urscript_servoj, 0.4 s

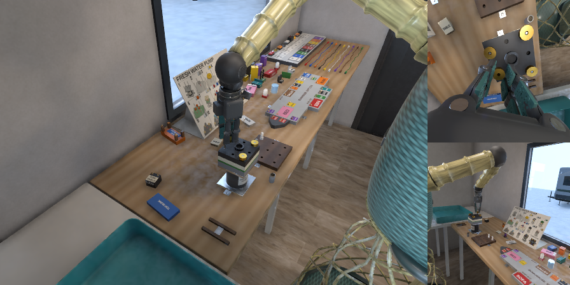R joints 116 14 61 111 -72 -62 -155, 603 109 215, -1 0 -100, -88 48 0, 22. Torso joints 710. Base. Camera 193 676 744, 50 -60 -63, -77 -64 0
servoj([2.0175, 0.2433, 1.0657, 1.9352, -1.2546, -1.0806, -2.7125])
rq_move(206)
set_torso([0.710])
set_base([0.000, 0.000, 0.0000])

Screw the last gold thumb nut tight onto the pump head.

servoj([2.0150, 0.2310, 1.0678, 1.9221, -1.2500, -1.0808, -2.7136])
rq_move(229)
set_base([0.000, 0.000, -0.0002])
